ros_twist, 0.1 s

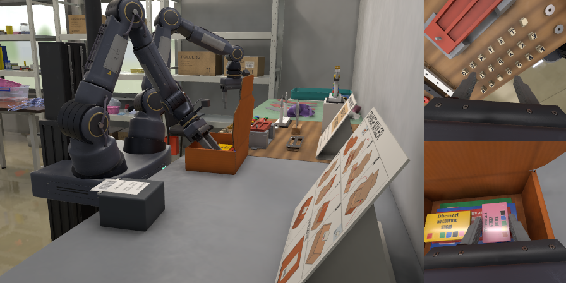R 362 85 871, 67 3 -74, 5 -100 0, 50. L 311 504 972, 0 0 -100, -71 -71 0, 70. Base. Camera 720 -1048 1195, -30 92 -24, 95 31 1

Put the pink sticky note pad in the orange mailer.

right_twist: {linear: {x: 0.000, y: 0.000, z: 0.000}, angular: {x: 0.00, y: 0.00, z: 0.00}}
right_gripper: {position: 0.040}
left_twist: {linear: {x: 0.000, y: 0.000, z: 0.000}, angular: {x: 0.00, y: 0.00, z: 0.00}}
left_gripper: {position: 0.070}
cmd_vel: {linear: {x: 0.000, y: 0.000}, angular: {z: 0.00}}
